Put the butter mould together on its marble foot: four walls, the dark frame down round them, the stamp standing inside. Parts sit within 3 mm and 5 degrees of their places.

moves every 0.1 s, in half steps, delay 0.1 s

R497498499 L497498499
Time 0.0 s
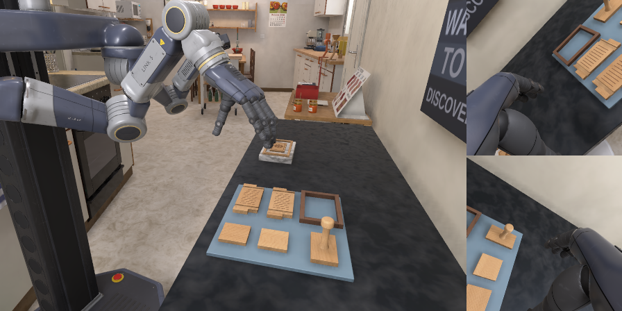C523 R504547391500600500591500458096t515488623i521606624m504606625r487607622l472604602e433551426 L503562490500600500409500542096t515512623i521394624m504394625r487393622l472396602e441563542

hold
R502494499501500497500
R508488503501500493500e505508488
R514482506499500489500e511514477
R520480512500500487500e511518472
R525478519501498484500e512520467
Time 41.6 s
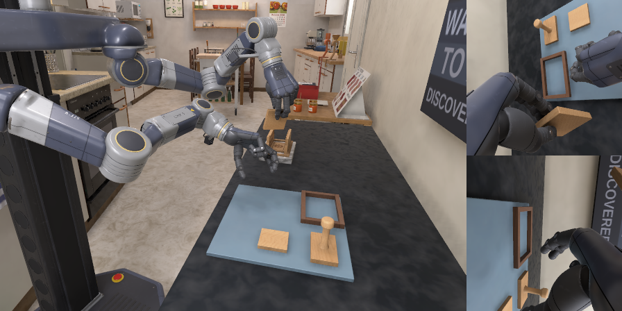C523 R518590436530568433594491532078t515500625i524593625m507593625r490540566l479539559e442560393 L534556467518592534469473591006t514466625i524446626m507444625r490458556l478458551e480543520

R509504444531520504500e497510459 L511524584505522497500
R512506444531518504500 L513524583504522495500
R512506444531518504500 L512524581504522495500t504485496i498510497m499505498r500499500
R511506443531520504500 L510522582505524497500
R510506441531520504500 L510522582505524497500
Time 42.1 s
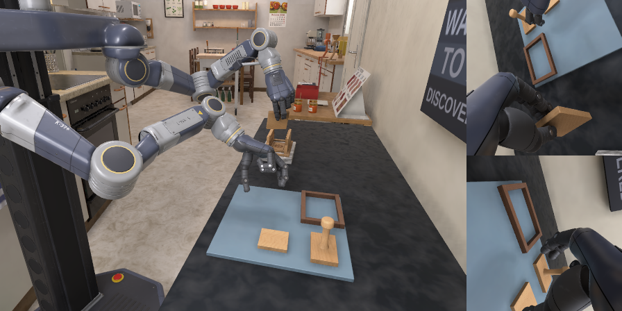C523 R521593422515586452599489511078t515500625i524593625m507593625r490540566l479539559e441564381 L538563489528590532488470595006t515466625i525446627m506444625r490457556l478458551e470548531

R509508444531518504500 L511524584505522497500
R509508444531518504500 L511524584505522497500e479498520
R511506443531518504500 L510524582505524497500i496510496e482494518
R511508443531518504500 L511524580505524497500e486496512
R509510444530520505500 L510528573505522497500e490498507
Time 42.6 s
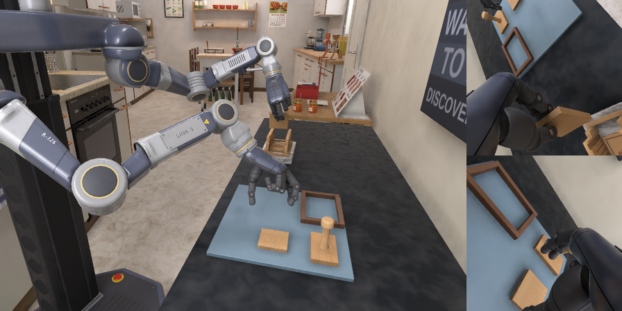C523 R524595407505598478599493491078t515500625i524593625m507593625r490540566l479539559e437568372 L542570512537588529508466594006t515466625i524447627m506444625r490457556l478458550e464549536

R508514449529518503500 L507532562504522495500e492500506
R504524464524514503500 L501536538503518496500
R500532482517510503500 L498534514504514498500
R497522495 L499520503
R498506496502502499500
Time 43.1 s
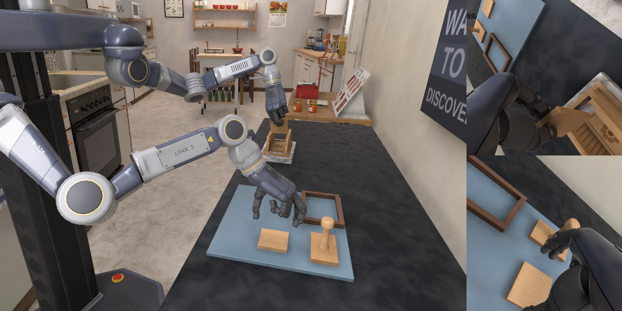C523 R526602398500600500597500477078t515500625i524593625m507593625r490540566l479539559e434572367 L544580524543587525523463590006t515466625i523446626m506445625r490457556l478458550e461551538

hold
R497498499 L496496497
hold
L495494498497496499500
L493492499496494500500
L493492499494492501500
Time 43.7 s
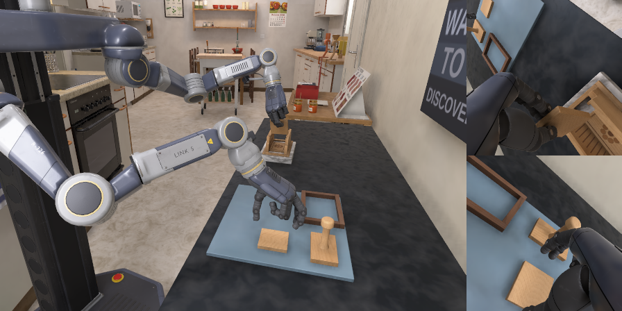C523 R526602398500600500597500476078t515500625i524593625m507593625r490540566l479539559e433572367 L544580523543587525522463590006t515466625i523446626m506445625r490457556l478458550e461551537

L493494499494492501500
L495502498
L496508497
L497510499
L497510499
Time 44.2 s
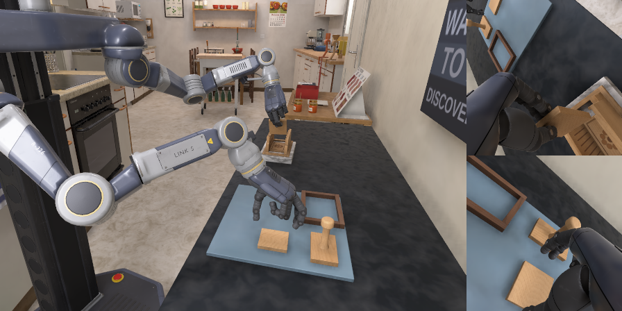C523 R526602398500600500597500476078t515500625i524593625m507593625r490540566l479539559e433572367 L543580523542588523518467593006t515466625i523446626m506445625r490457556l478458550e460552538

L496506500
L496504500
Lm500504498
L496500497502500504500
L498500496501500506500
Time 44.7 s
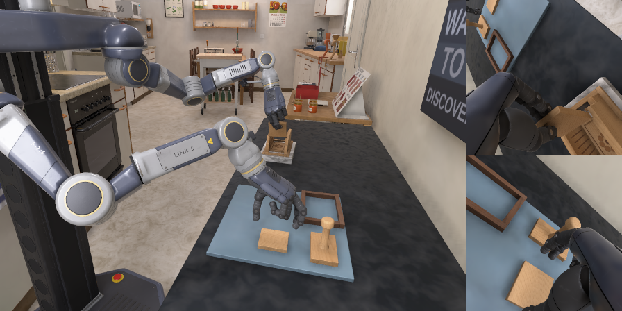C523 R526602398500600500597500476078t515500625i524593625m507593625r490540566l479539559e433572367 L543582523542588523518467593006t515466625i523446626m506445625r490457556l478458550e459554537

L501500497502500508500
L502500499496500506500
L501498502487500505500
L501496511476500506500
L502496517471500508500
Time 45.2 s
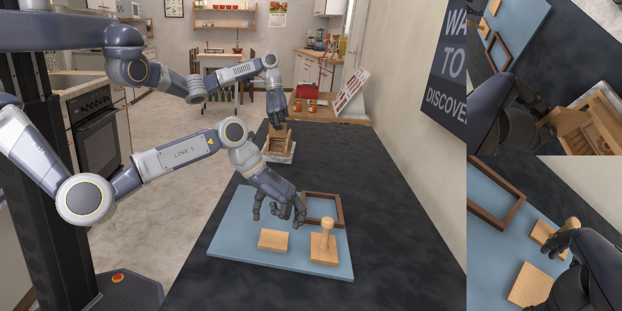C523 R526602398500600500597500476078t515500625i524593625m507593625r490540566l479539559e433572367 L543583523537591522519470593006t515466625i523446626m506444625r490457556l478458550e462552536

L506498520469500509500
L504502521469500509500
L502506517474500506500
L501508511484500504500
L500504504492500502500
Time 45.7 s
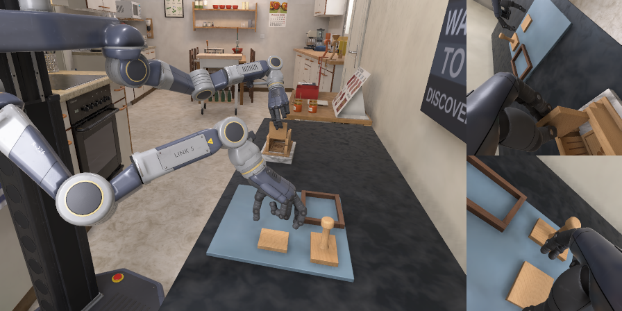C523 R526602398500600500597500476078t515500625i524593625m507593625r490540566l479539559e433572367 L545584527529596493521501598006t515466625i523446626m506444625r490457556l478458550e469547533

hold
hold
R497512499 L496510500
R497526499 L496522500500498500500
R498534501 L495530498i498511496m500503499
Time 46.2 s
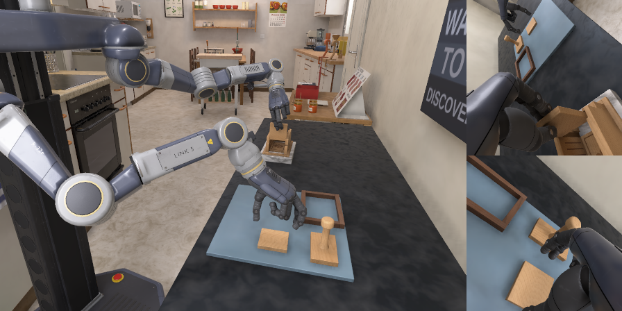C523 R526603398500600500597500476078t515500625i524593625m507593625r490540566l479539559e433572367 L545585528528596490521504598006t515466625i523446626m506444625r490457556l478458550e470545532

R498534501 L496532497
R496532500 L497532499
R496526500 L497530499
R497514499 L496530497
L496528497
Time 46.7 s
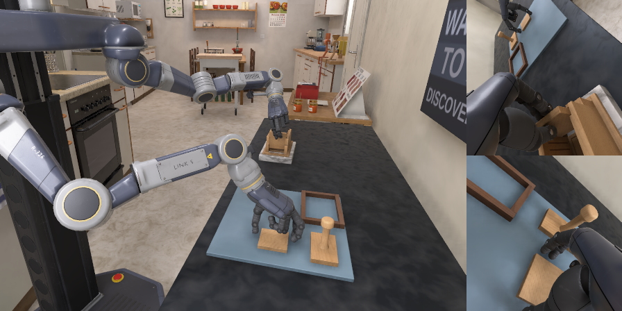C523 R526612398500600500597500476078t515500625i524593625m507593625r490540566l479539559e431575368 L545594528528596490520505598006t515465625i524446627m507444626r490457556l478458550e470549530

L497516499
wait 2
Rm499500500
hold
Rt500507500i500492500m500491500 Lt502493498i499506498m500502499
R498500501t500511500i500488500m500488500 L497496499t500501500i500501500m500501500
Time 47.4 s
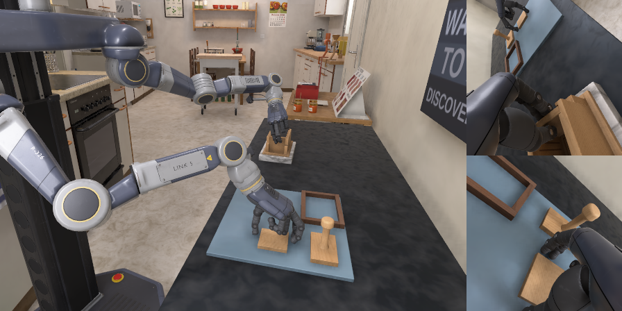C523 R526613398500600500597500476078t515500625i524593625m506594625r490540566l479539559e431576368 L545598528528596490520505598006t515465625i524446627m507444626r490457556l478458550e471550529

Rt500511500i500488500m500488500 Lt500502500i500498500m500498500
Rt500501500i500498500m500488500 Lt500502500i500497500m500497500
Rt500505500i499498500m500498500 Lt500503500i500496500m500496500
Rt501513500i499496500m500497500r500500497l500500498 Lt500506499i501488500m500493500r500501502l500501501
Rt501521499i499493500m500495499 L496488497500498500500t500512499i500476498m500486500r500502505l501502505
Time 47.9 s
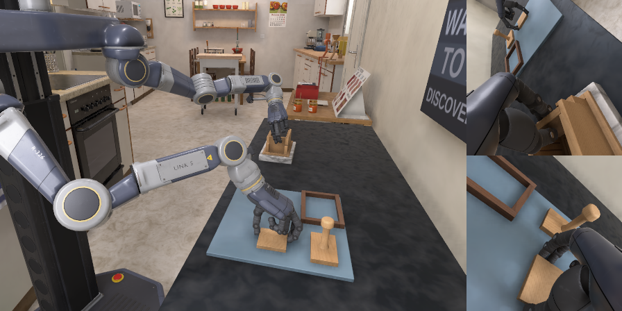C523 R526613399500600500597499476065t515505625i524585625m506584625r490540566l479539559e431576368 L545598528528596490520505598012t515469626i524445627m507440626r490457556l478458550e471550529

Rt501519499r500500497l501500497 L496470497502494499500t500510499i499481497r500501504l500501504e488496513
Rt501519499i500491500m500492499r500500497 L498452492504488498500i499490498r500503504l501502504e480498522
Rl501501498 L498440483504482500500t500501500i499500500r500502504l501501504
R497488499500498500500t500518499r500500497l500500498 L502446468505478502500l501501504
R497464499496494497500e508486489 L504458451505476502500i500502500
